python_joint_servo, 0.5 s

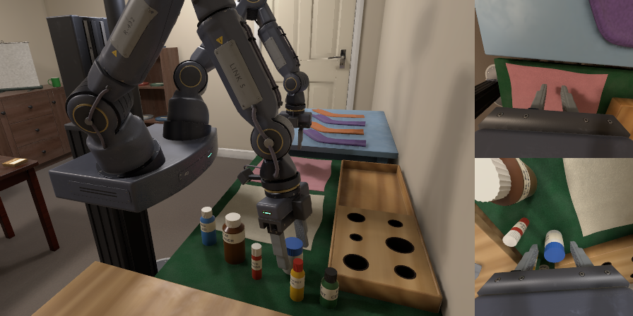R joints -16 48 -28 107 -10 16 24, 489 -238 46, 19 -7 -98, 31 95 0, 65. L joints 27 33 8 115 -45 34 -73, 392 324 58, 0 0 -100, 100 -2 0, 28. Torso joints 513. Base. Camera 559 -694 418, -33 87 -37, 94 34 -4
right.servo_j([-0.286, 0.834, -0.492, 1.872, -0.171, 0.281, 0.423])
right.gripper.move(0.065)
left.servo_j([0.467, 0.577, 0.140, 1.999, -0.786, 0.588, -1.273])
left.gripper.move(0.028)
torso.move(0.513)
base.move(0.000, 0.000, 0.000)

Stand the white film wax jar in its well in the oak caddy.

right.servo_j([-0.285, 0.835, -0.492, 1.870, -0.171, 0.283, 0.423])
right.gripper.move(0.031)
